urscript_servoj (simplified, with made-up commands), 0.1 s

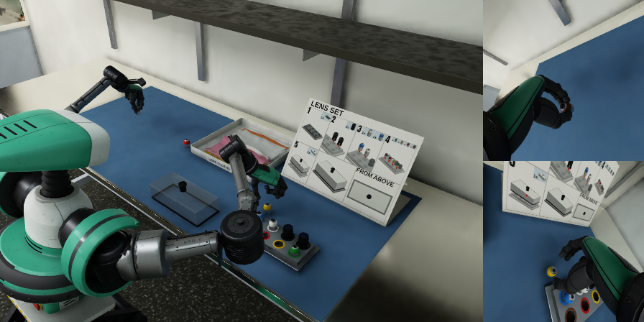R joints 109 48 -92 100 -123 93 -90, 596 -239 78, 4 -1 -100, 76 -64 4, 46, tips 15 17 124, 24 77 125, 7 78 125, -10 40 66, -21 39 60. L joints 89 56 -52 63 51 -77 28, 655 513 119, 4 3 -100, -88 -47 -5, 16, tips 15 -30 124, 24 -60 125, 6 -63 125, -10 -43 56, -22 -42 51. Torso joints 208. Base. Camera -241 -873 906, 62 55 -55, 66 -75 0
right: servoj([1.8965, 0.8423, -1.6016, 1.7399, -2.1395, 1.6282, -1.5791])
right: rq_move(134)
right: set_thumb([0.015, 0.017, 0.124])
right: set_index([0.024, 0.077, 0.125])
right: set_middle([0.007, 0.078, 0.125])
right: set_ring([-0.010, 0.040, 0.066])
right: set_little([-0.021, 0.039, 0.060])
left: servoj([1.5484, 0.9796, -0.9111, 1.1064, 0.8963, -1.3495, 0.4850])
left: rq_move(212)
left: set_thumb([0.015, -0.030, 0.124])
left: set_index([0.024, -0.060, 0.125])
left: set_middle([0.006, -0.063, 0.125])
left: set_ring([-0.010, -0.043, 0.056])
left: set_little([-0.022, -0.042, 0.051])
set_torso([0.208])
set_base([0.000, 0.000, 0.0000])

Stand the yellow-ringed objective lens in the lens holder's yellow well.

right: servoj([1.8858, 0.8429, -1.6072, 1.7416, -2.1482, 1.6188, -1.5713])
right: rq_move(137)
right: set_index([0.023, 0.076, 0.125])
left: rq_move(252)
left: set_thumb([0.016, -0.041, 0.121])
left: set_index([0.022, -0.053, 0.123])
left: set_middle([0.006, -0.058, 0.124])
left: set_ring([-0.010, -0.043, 0.055])
left: set_little([-0.021, -0.041, 0.051])
